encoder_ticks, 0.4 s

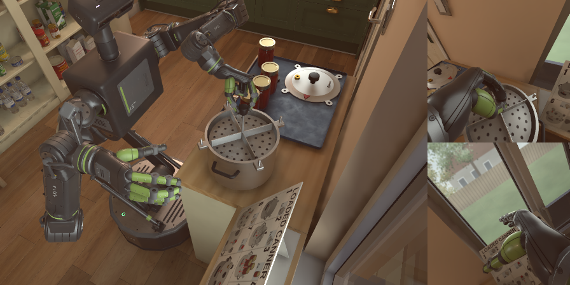R joints 50 55 12 120 59 -79 88, 477 -341 411, 69 68 -25, 72 -66 20, 96, tips 15 -12 123, 21 106 124, 4 106 125, -13 107 122, -28 104 102. L joints 113 23 -83 111 65 -97 136, 494 6 271, 39 -44 -81, -77 -64 -3, 19, tips 15 -29 124, 22 -63 125, 5 -63 125, -10 -43 56, -22 -41 51. Torso joints 295. Base. Camera 738 -608 898, -32 56 -77, 89 45 -4
2615,2672,2186,3413,2721,1145,3047,96,15,-12,123,21,106,124,4,106,125,-13,107,122,-28,104,102,3337,2313,1107,3311,2784,947,3592,19,15,-29,124,22,-63,125,5,-63,125,-10,-43,56,-22,-41,51,295,0,0,2048

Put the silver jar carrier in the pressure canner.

2618,2673,2185,3412,2722,1144,3047,96,15,-12,123,21,106,124,4,106,125,-13,107,122,-28,104,102,3255,2321,1019,3388,2676,983,3685,5,18,-62,110,20,-44,118,5,-48,117,-11,-43,56,-22,-41,51,294,0,0,2048
